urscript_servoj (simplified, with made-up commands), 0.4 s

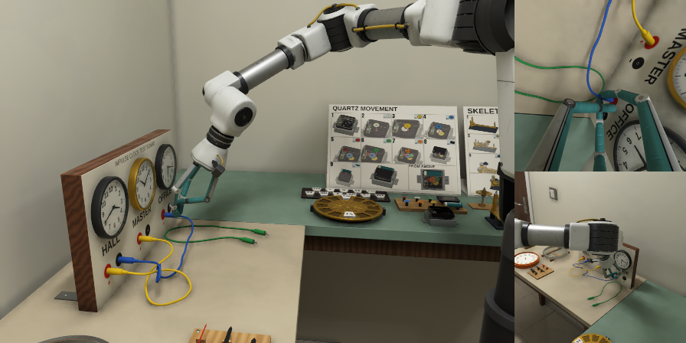R joints 97 62 -122 93 -113 43 -128, 621 -377 61, 48 -6 -88, 87 -12 48, 18, tips 0 28 181, 9 3 198, -8 3 198. Torso joints 455. Camera 405 567 433, 3 -96 -27, -100 -3 0
servoj([1.6857, 1.0866, -2.1229, 1.6215, -1.9809, 0.7460, -2.2272])
rq_move(229)
set_thumb([0.000, 0.028, 0.181])
set_index([0.009, 0.003, 0.198])
set_middle([-0.008, 0.003, 0.198])
set_torso([0.455])

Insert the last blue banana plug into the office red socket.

servoj([1.6854, 1.0864, -2.1230, 1.6207, -1.9805, 0.7457, -2.2274])
rq_move(205)
set_index([0.019, 0.009, 0.199])
set_middle([-0.018, 0.010, 0.199])
